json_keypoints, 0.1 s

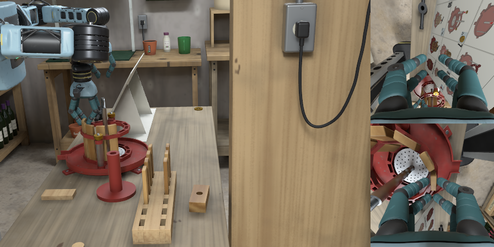R 297 41 144, -2 1 -100, -98 21 2, 12, tips 19 -13 131, 19 16 132, -19 9 130, -19 -9 130. L 362 339 230, 0 0 -100, 100 -1 0, 21, tips 18 19 131, 19 -18 131, -19 -19 131, -19 19 131. Base. Camera 387 -1365 596, 16 93 -33, 98 -18 -3
{"right": {"points": [298.7, 40.7, 263.5, 312.2, 38.0, 143.2, 280.9, 44.7, 143.8], "thumb": [18.7, -12.6, 131.2], "index": [18.6, 15.6, 131.8], "middle": [-18.6, 9.1, 130.3], "ring": [-18.6, -9.1, 130.2]}, "left": {"points": [362.1, 339.1, 350.3, 382.7, 338.7, 230.3, 341.4, 339.3, 230.3], "thumb": [18.4, 19.1, 131.2], "index": [18.6, -18.5, 130.7], "middle": [-18.6, -19.0, 130.9], "ring": [-18.6, 18.8, 130.9]}, "base": [0.0, 0.0, 0.000]}

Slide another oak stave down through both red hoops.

{"right": {"points": [298.6, 40.4, 263.6, 317.2, 36.9, 143.2, 276.1, 45.7, 143.9], "thumb": [18.7, -17.9, 130.8], "index": [18.6, 19.2, 131.4], "middle": [-18.6, 15.7, 130.9], "ring": [-18.6, -15.8, 130.8]}, "left": {"points": [361.6, 338.9, 350.5, 382.5, 338.7, 230.5, 340.7, 339.3, 230.5], "thumb": [18.4, 19.2, 131.2], "index": [18.6, -18.8, 130.8], "middle": [-18.6, -19.3, 130.9], "ring": [-18.6, 19.6, 131.0]}, "base": [0.2, 0.1, 0.000]}
